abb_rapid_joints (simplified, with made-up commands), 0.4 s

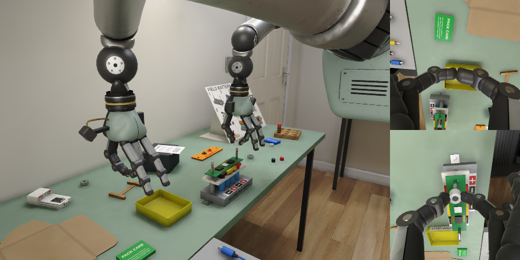R joints 106 14 -110 118 -69 6 13, 405 -25 154, 1 0 -100, -100 1 -1, 12, tips 0 -15 144, 23 77 145, 0 14 146, -23 78 145. L joints 119 69 -124 115 -80 6 -47, 442 398 175, -1 0 -100, 100 0 -1, 0, tips 0 10 128, 23 -91 138, 0 -4 130, -23 -91 138. Torso joints 744. Base. Camera -1 737 428, 58 -77 -27, -80 -60 -1
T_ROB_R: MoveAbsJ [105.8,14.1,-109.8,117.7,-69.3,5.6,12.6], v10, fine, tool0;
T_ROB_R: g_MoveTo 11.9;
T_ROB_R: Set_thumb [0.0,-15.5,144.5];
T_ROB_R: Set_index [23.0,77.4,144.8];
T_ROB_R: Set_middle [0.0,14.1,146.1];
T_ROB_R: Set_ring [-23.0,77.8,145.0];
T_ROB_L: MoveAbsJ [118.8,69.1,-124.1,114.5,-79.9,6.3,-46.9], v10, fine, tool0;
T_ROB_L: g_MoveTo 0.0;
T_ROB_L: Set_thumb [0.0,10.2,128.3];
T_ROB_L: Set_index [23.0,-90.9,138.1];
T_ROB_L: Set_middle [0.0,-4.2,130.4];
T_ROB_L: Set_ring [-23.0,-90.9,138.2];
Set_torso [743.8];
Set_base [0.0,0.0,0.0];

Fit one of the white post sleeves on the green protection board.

T_ROB_R: MoveAbsJ [104.7,13.8,-110.6,117.4,-68.9,4.3,12.4], v30, fine, tool0;
T_ROB_R: g_MoveTo 0.4;
T_ROB_R: Set_thumb [0.0,-6.2,140.9];
T_ROB_R: Set_index [23.0,77.8,144.7];
T_ROB_R: Set_middle [0.0,-0.7,139.6];
T_ROB_R: Set_ring [-23.0,77.9,144.9];
T_ROB_L: Set_thumb [0.0,8.6,128.0];
T_ROB_L: Set_index [23.0,-91.0,137.7];
T_ROB_L: Set_middle [0.0,-1.7,129.2];
T_ROB_L: Set_ring [-23.0,-91.2,137.6];
Set_base [0.0,-0.2,0.0];
